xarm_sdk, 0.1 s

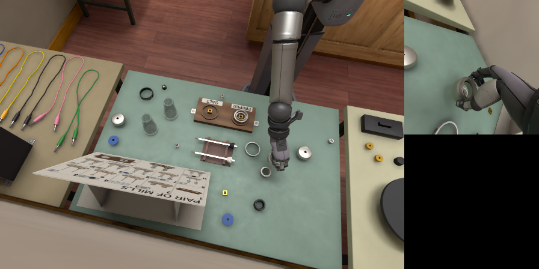R 590 -323 89, 0 0 -100, 100 7 0, 49, tips 12 8 105, 20 70 105, 5 70 105, -8 31 50. Base. Camera 821 -635 897, -40 7 -91, 13 99 2
arm.set_servo_cartesian([590.0, -323.3, 88.9, 179.7, 0.1, 93.8])
arm.set_gripper_position(521)
arm.move_thumb(12.4, 8.3, 104.6)
arm.move_index(20.4, 70.1, 105.2)
arm.move_middle(5.1, 70.4, 105.2)
arm.move_ring(-8.4, 30.7, 50.3)
base.move(0.0, 0.0, 0.0)

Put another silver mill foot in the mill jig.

arm.set_servo_cartesian([579.7, -334.3, 91.4, 180.2, 0.1, 91.7])
arm.set_gripper_position(365)
arm.move_thumb(13.7, 28.8, 101.4)
arm.move_index(19.1, 58.6, 104.3)
arm.move_middle(5.1, 59.8, 103.3)
arm.move_ring(-8.4, 30.9, 50.3)
